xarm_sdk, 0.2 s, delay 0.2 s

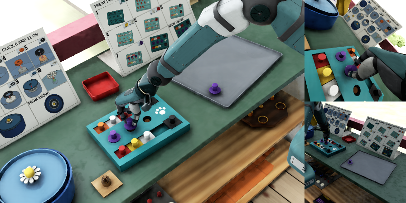R 582 396 888, -4 6 -100, 86 51 0, 6, tips 15 31 125, 15 60 126, 6 44 68. Camera -222 764 1785, 63 -36 -68, -57 -82 -9
arm.set_servo_cartesian([581.5, 395.7, 888.4, -179.9, -3.9, 120.4])
arm.set_gripper_position(53)
arm.move_thumb(15.5, 31.1, 124.5)
arm.move_index(15.4, 60.4, 125.7)
arm.move_middle(6.2, 43.8, 68.1)

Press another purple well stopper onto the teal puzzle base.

arm.set_servo_cartesian([582.0, 396.4, 881.2, -179.4, -3.6, 120.3])
arm.set_gripper_position(0)
arm.move_thumb(15.2, 35.1, 123.8)
arm.move_index(15.5, 57.1, 124.7)
arm.move_middle(6.1, 43.7, 67.8)
